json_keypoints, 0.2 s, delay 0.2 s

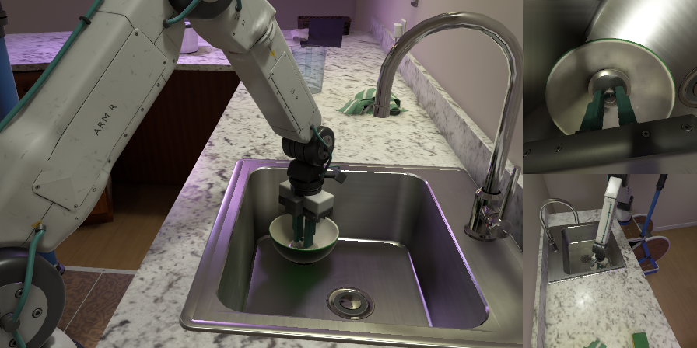R 577 458 45, 0 -1 -100, 75 -67 0, 19. Camera 570 -388 610, -9 89 -44, 99 10 0
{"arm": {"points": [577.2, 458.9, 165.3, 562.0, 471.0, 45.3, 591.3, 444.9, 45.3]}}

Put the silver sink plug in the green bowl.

{"arm": {"points": [577.1, 458.6, 156.4, 569.2, 464.5, 36.4, 584.1, 451.2, 36.4]}}
